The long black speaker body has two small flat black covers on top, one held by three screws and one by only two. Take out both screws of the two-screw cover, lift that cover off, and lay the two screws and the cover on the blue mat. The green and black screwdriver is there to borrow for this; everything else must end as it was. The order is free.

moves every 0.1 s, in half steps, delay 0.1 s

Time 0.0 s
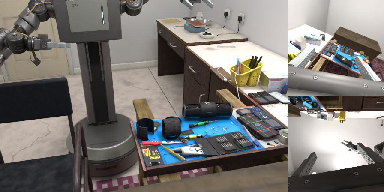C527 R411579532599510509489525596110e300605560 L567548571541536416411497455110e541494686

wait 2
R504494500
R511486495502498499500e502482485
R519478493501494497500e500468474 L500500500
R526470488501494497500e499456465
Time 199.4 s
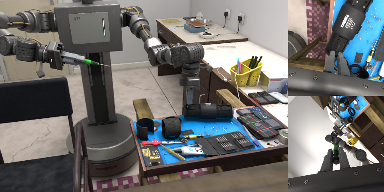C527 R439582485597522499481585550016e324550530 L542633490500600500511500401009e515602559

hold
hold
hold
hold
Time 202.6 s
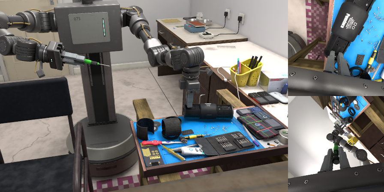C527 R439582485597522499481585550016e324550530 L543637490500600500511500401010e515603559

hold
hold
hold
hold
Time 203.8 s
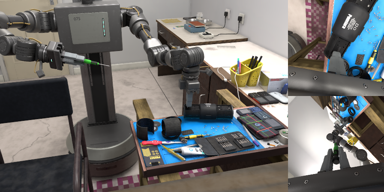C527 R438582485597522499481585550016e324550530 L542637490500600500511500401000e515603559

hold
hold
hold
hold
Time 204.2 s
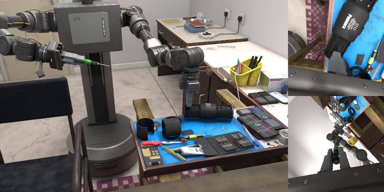C527 R438582485597522499481585550016e324550530 L542637490500600500511500401000e515603559

hold
hold
hold
hold
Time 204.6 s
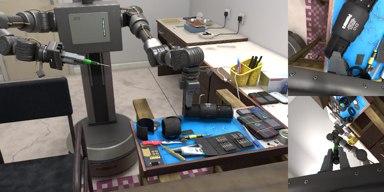C527 R438582485597522499481585550016e324550530 L542637490500600500511500401000e515603559

hold
hold
hold
hold
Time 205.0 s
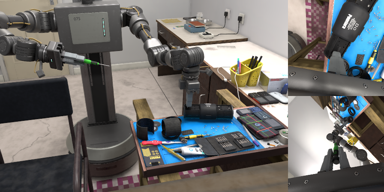C527 R438582485597522499481585550016e324550530 L542637490500600500511500401000e515603559

hold
hold
hold
hold
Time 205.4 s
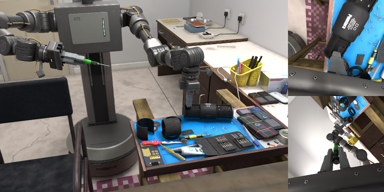C527 R438582485597522499481585550016e324550530 L542637490500600500511500401000e515603559

hold
hold
hold
hold
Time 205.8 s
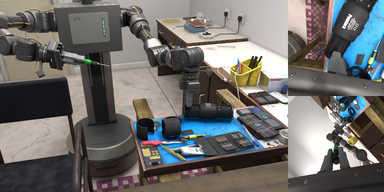C527 R438582485597522499481585550016e324550530 L542637490500600500511500401000e515603559

hold
hold
hold
hold
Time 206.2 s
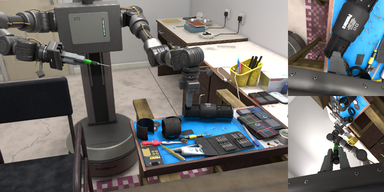C527 R438582485597522499481585550016e324550530 L542637490500600500511500401000e515603559

hold
hold
hold
hold
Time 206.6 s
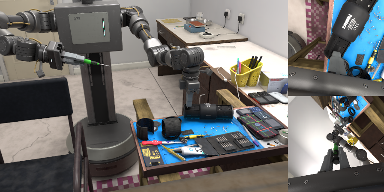C527 R438582485597522499481585550016e324550530 L542637490500600500511500401000e515603559

hold
hold
hold
hold
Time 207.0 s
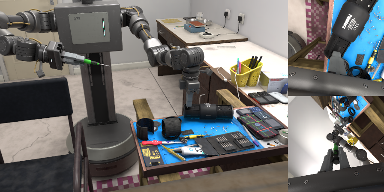C527 R438582485597522499481585550016e324550530 L542637490500600500511500401000e515603559

hold
hold
hold
hold
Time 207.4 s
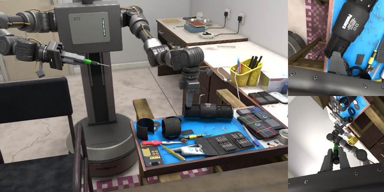C527 R438582485597522499481585550016e324550530 L542637490500600500511500401000e515603559

hold
hold
hold
hold
